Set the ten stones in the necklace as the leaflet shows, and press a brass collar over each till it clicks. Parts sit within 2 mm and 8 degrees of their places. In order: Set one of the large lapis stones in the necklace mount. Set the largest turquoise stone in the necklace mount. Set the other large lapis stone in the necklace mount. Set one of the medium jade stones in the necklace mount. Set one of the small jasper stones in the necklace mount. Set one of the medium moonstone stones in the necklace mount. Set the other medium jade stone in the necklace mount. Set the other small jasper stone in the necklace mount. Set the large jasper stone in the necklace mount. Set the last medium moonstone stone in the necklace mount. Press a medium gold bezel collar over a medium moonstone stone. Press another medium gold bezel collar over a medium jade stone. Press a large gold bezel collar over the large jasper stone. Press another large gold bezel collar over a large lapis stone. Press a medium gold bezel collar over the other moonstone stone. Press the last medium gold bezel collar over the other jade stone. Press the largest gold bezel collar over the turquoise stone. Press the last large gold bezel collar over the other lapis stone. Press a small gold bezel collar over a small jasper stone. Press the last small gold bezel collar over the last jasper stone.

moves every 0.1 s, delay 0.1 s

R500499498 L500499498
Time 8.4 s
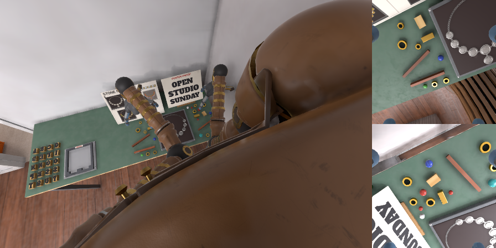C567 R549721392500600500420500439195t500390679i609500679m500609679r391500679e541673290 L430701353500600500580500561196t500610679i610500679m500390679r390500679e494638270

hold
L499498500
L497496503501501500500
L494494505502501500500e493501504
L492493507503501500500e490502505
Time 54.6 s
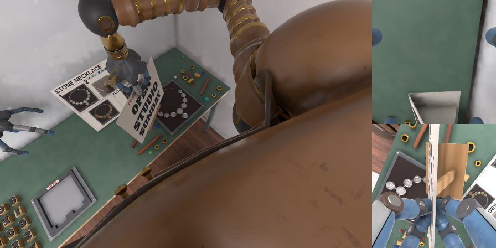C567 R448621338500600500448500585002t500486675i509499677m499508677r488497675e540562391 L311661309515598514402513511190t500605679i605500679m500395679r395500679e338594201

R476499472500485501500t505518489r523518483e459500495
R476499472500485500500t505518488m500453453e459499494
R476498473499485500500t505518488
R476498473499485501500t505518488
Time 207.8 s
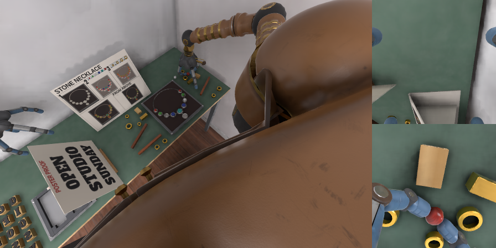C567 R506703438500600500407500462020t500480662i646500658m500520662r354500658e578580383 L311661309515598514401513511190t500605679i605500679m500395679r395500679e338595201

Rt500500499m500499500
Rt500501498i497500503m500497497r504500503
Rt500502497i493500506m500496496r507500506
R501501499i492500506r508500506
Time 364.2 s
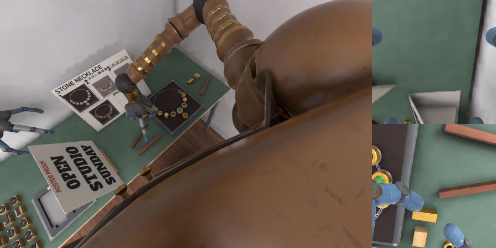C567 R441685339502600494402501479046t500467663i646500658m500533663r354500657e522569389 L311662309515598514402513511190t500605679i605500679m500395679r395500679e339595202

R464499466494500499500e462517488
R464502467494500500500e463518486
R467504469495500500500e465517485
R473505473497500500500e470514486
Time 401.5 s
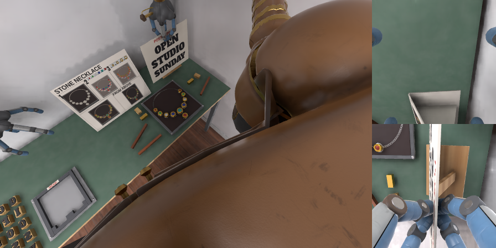C567 R472634440500600499500501600000t500489676i511500676m501509677r489499675e563552388 L311661309515598514401513511190t500605679i605500679m500395679r395500679e338595201

Rt507523484r528515478
Rt507523484
Rt507523483
Rt507523483
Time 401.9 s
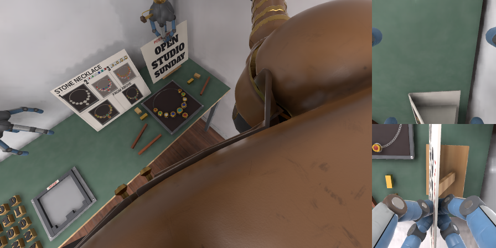C567 R472635440500600500500500600000t500489676i511500676m501509677r489499675e563553388 L311661309515598514401513511190t500605679i605500679m500395679r395500679e338595201

Rt507523483
R500498498t507523483r527515478
Rt507523483
R500498498t507523483
Rt507522483
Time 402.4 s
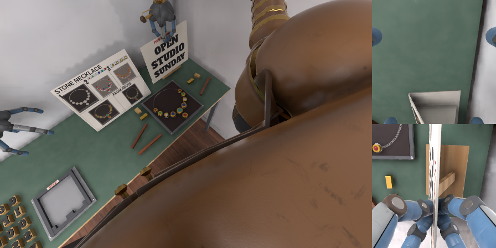C567 R472634440500600500500500600000t500489676i511500676m501509677r489499675e563553388 L311661309515598514401513511190t500605679i605500679m500395679r395500679e338595201

Rt507522483
Rt507522484i458496461r526516479
R501500499t507520486i459496464m498458461r525516481
R502502498t506520486i460496465m498458462r524516482
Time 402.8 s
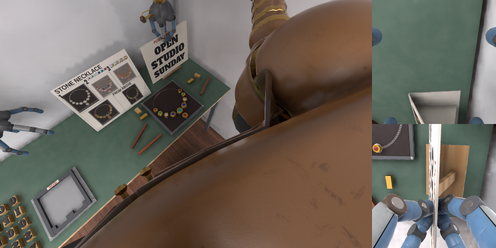C567 R472634440500600500500500600000t500489676i511500676m501509677r489499675e563553388 L311661309515598514401513511190t500605679i605500679m500395679r395500679e338595201

R502504497t506519487i461496466m499459463r523516482
R502504498t506519487i461496467m499460464r522516483
R502503499t506518487
R501503499t506518488i462496468m499460465r521517484
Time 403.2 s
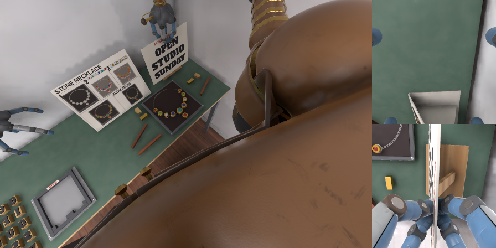C567 R472637439500600500500500600001t500489676i511500677m501509677r489499675e563554388 L311661309515598514401513511190t500605679i605500679m500395679r395500679e338595201

R501504499t506518488
R501504499t506518488
R501504499t506518488
R501504499t506518488m499461465
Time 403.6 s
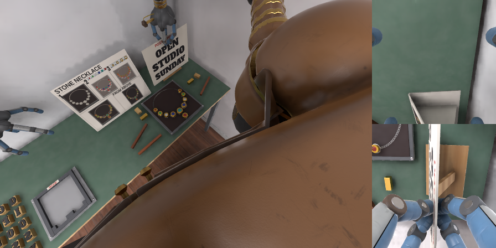C567 R472639439500600500500500600001t500489676i511500677m501509677r488500675e563556388 L311661309515598514401513511190t500605679i605500679m500395679r395500679e338595201

R501504498t506518488
R501498498t506518488
Rt506518488
Rt506518488
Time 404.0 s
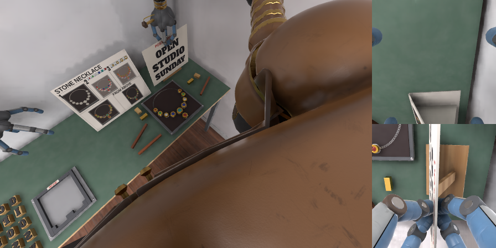C567 R472640439500600500500500600001t500489676i511500677m501509677r488500675e563556388 L311661309515598514401513511190t500605679i605500679m500395679r395500679e338595201

Rt506518488
Rt506518488
Rt506518488
R500499499t505516490i465496472m499464470r518516487
R499500501t504512492i471497478m500469476r513514491
R497500503t504510494i475497482m501473480r509512493
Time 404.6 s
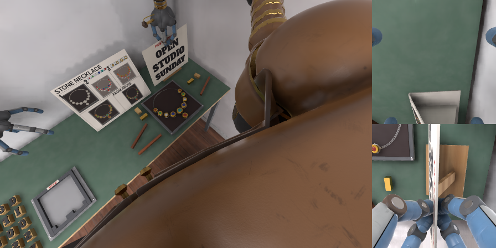C567 R472640439500600500500500600001t500489676i511500677m501510677r488500675e563556388 L311661309515598514401513511190t500605679i605500679m500395679r395500679e338595201

R494501505t503508495i478498485m502476483r507511495
R492501507t503507496i480498487m502478485r505510496
R490502509t502506497i481498488m502480486r504509497
R488503511t502505497i482498489m502481487r503508498
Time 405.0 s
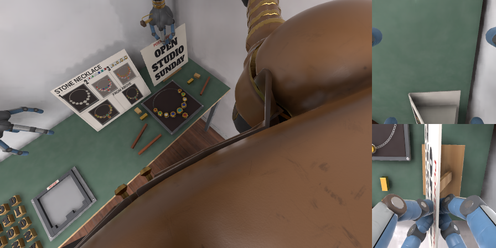C567 R470640442500600500500500600002t500489676i512500677m502510677r488500675e559558389 L311661309515598514401513511190t500605679i605500679m500395679r395500679e338595201

R487504512t502505497i483498489m501482488
R487505512t502504498i484498490m501482489r503507499e475506502
R488506512t502504498m501483489e474505502
R488506512t502504498r503507499e475507501
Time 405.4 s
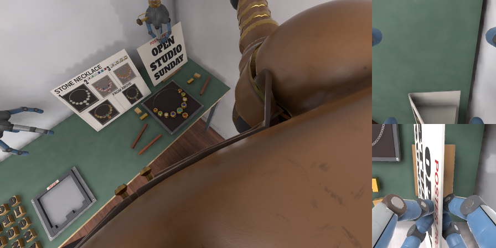C567 R464642448500600499500501600003t500488676i513500677m503511678r487500676e550560390 L311661309515598514401513511190t500605679i605500679m500395679r395500679e338595201

R489507511t502504498m500483489e475507501
R489507511t502503498r503507498
R490507510t502503498
R492506509t502503498i483498490m499483489
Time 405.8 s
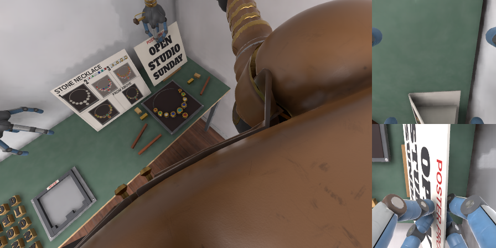C567 R458645454501600499500501600003t500488676i514501678m503511678r486500676e541562390 L311661309515598514401513511190t500605679i605500679m500395679r395500679e338595201

R494505507t502503499
R495505506t502503499
R496504504t502503499m498482489
R498503503t502503499i482496489
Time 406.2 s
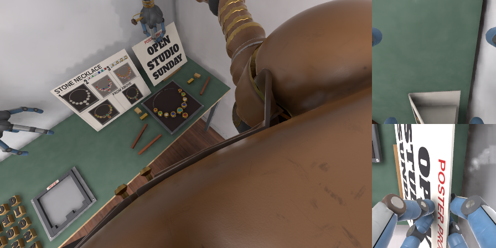C567 R455647457501600499500501600004t500488676i515502678m504512678r486500676e534564390 L311661309515598514401513511190t500605679i605500679m500395679r395500679e338595201

Rt502503499m497481489
Rt500505497i485498492m496484491r509500495
hold
hold
R501499499500500500500
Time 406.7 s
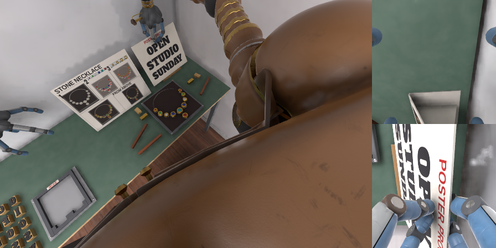C567 R454648458501600499500501600005t500488676i515502679m504513679r486499676e531565390 L311661309515598514401513511190t500605679i605500679m500395679r395500679e338595201

hold
R501499499
Ri485498491r507502496
hold
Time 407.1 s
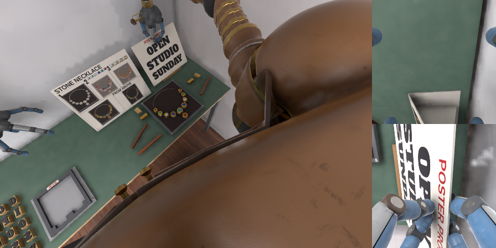C567 R454648458502600498499502600005t500488676i515502679m504512679r487499676e531565390 L311661309515598514402513511190t500605679i605500679m500395679r395500679e338595201

R502498499500500500500
hold
R500499499
Ri486498491m496485491
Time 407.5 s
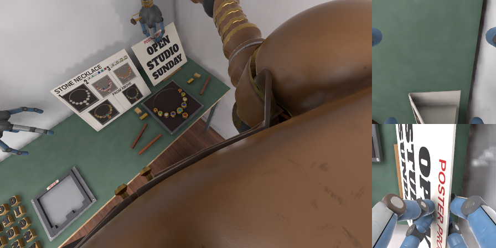C567 R454648458503600497499503600004t500488676i514502679m503512679r487499676e530565390 L311661309515598514401513511190t500605679i605500679m500395679r395500679e338595201

R501500499t500504498i490498494m498490494r505502497
Rt500501499i498499498m499498498r502501499
Rt500499500i501499500m499501500r499500500
Rt500498500i502499500m499502500r498500500
Rt500497500i502499500m499502500r497500500
Rt500497500i502499500m499502500r497500500
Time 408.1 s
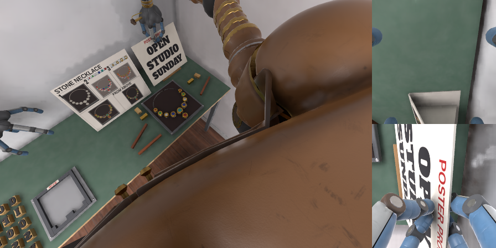C567 R454648458502600497499503600008t500487676i517502679m503514679r486499676e530565390 L311661309515598514401513511190t500605679i605500679m500395679r395500679e338595201

Rt500493501i507499500m499508500r493500501
Rt500487502i514499500m497517499r486501502
Rt500482502i520499499m497523498r481501502
Rt500482501i517499500m498519500r480501502
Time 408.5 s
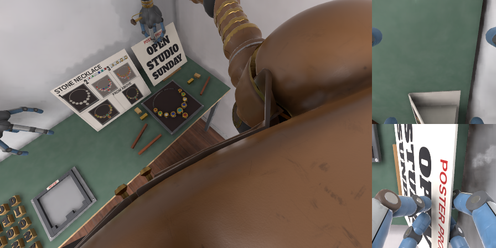C567 R454648458502600498499502600018t500481677i521501679m503519679r481499676e530565390 L311661309515598514401513511190t500605679i605500679m500395679r395500679e338595201

Rt500488501m499511501r487500502
Ri504500501m500503501r495500501
Rt500496501i503500501m500503501r497500501
Rt500493500i506500500m500506500r494500500
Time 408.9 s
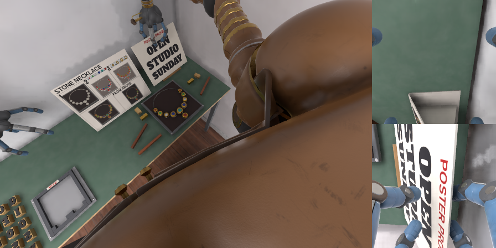C567 R454648458502600498499502600060t500461679i540500679m500540679r460500679e530565390 L311661309515598514401513511190t500605679i605500679m500395679r395500679e338595201

Ri506500500m500506500
hold
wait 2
R501498499t500499500i501500500m500501500r499500500
R500495501502500501500
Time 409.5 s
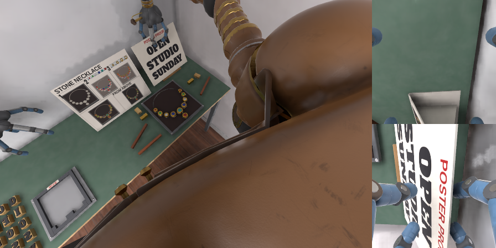C567 R454648458502600498499502600072t500454679i546500679m500546679r454500679e530565390 L311661309515598514401513511190t500605679i605500679m500395679r395500679e338595201

R498490502503501502500
R498483502
R498477503
R499473502
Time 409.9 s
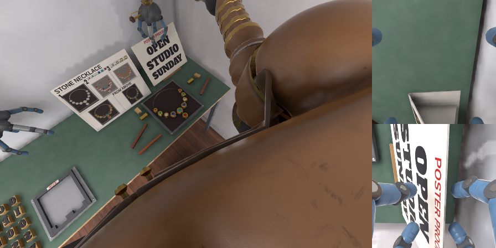C567 R453645459501600500500500600074t500453679i547500679m500547679r454500679e531563390 L311661309515598514402513511190t500605679i605500679m500395679r395500679e338595201

R500471499
R503471497e495486499
R506473494t500499500i501500500m500501500r499500500e499485500
R512478489e511488500
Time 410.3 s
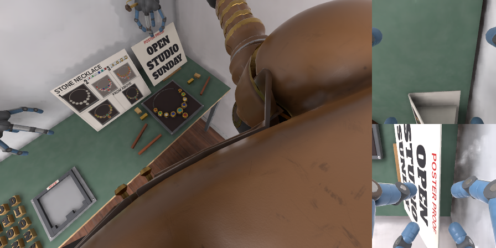C567 R452632460500600500500500600074t500453679i547500679m500547679r453500679e532557390 L311661309515598514402513511190t500605679i605500679m500395679r395500679e339595201

R517484481t500497500i503500500m500503500r497500500e521490501
R521490472
R523494463t500497500i503500500m500503500r497500500
R523496460
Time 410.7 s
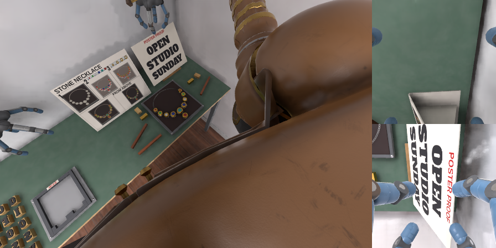C567 R459624452500600501500499600079t500451679i549500679m500549679r451500679e545551390 L311661309515598514402514511190t500605679i605500679m500395679r395500679e338595201

R522497461t500498500i502500500m500502500r498500500e533497496
R519498466t500499500e525495496
R514498474e516497497
R507499486
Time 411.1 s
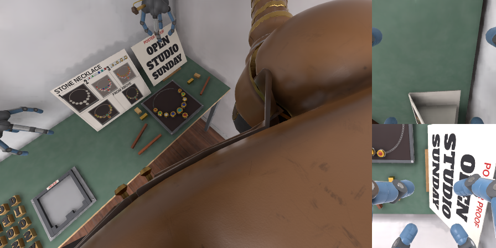C567 R467623435500600502500498600083t500448679i551500679m500551679r449500679e562548388 L311661309515598514402513511190t500605679i605500679m500395679r395500679e338595201

hold
hold
hold
hold
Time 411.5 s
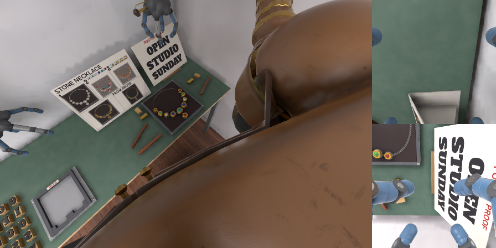C567 R469623432500600500500500600084t500448679i552500679m500552679r449500679e564548387 L311661309515598514401513511190t500605679i605500679m500395679r395500679e338595201

hold
hold
hold
hold
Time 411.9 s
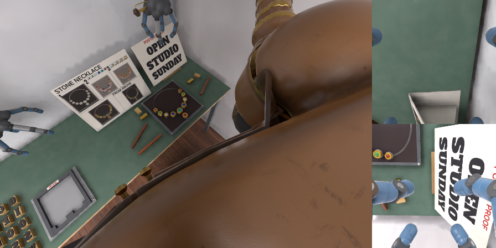C567 R469623432500600500500500600084t500448679i552500679m500552679r449500679e564548387 L311661309515598514401513511190t500605679i605500679m500395679r395500679e338595201

hold
hold
hold
hold
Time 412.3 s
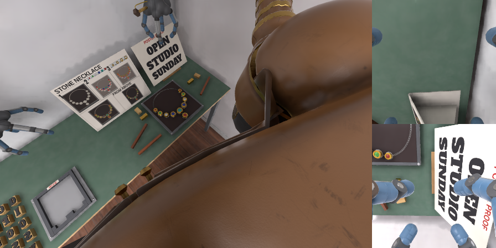C567 R469623432500600500500500600084t500448679i552500679m500552679r449500679e564548387 L311661309515598514401513511190t500605679i605500679m500395679r395500679e338595201

hold
hold
hold
hold
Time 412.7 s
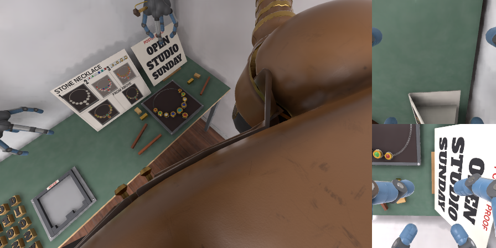C567 R469623432500600500500500600084t500448679i552500679m500552679r449500679e564548387 L311661309515598514401513511190t500605679i605500679m500395679r395500679e338595201

done
